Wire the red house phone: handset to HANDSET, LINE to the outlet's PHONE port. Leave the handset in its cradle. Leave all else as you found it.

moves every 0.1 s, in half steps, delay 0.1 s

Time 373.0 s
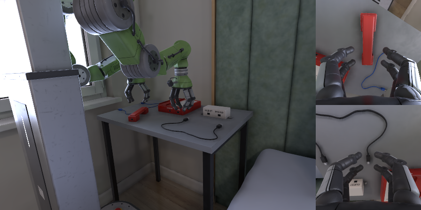C514 R525555453500600501427499569027t518478647i518521647m482521647r482479647e487500386 L470550490500600500405500530067t518541647i518459646m482459646r482541646e410509447

R500530500 L508544517492500503500i500505500m500505500r500495500
R500534500 L508548517490500503500t500488498i500517497m500517497r500483497
R500534498 L506548517492500501500t500497500i500504500m500504500r500496500
R500534500 L504538514494500501500t500501501i500498501m500498501r500502501
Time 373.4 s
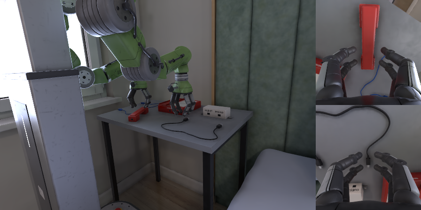C514 R526561453500600500427500569027t518479647i518521647m482521647r482479647e487502386 L471559494498600494405500530053t518535646i518466646m482466646r482534646e414511450

R502530500 L503528510496500500500t500506501
R500528500 Lt500503500m500495501
R500522498 L500504500i500498500r500502500
R500512498500500498500
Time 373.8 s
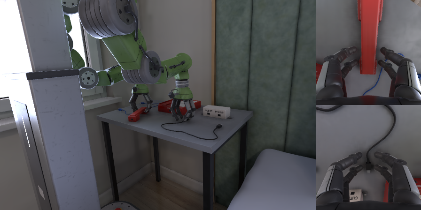C514 R526568453499600500427500569027t518479647i518521647m482521647r482479647e487505386 L472566496497599490405500531055t518536647i518465647m482465647r482535647e416513452

hold
Ri500499500m500499500r500501500
Rt500503500i500497500m500497500r500503500 Lt500497500i500503500m500503500r500497500
Rt500505500i500495500m500495500r500505500 Lt500495500i500505500m500505500r500495500
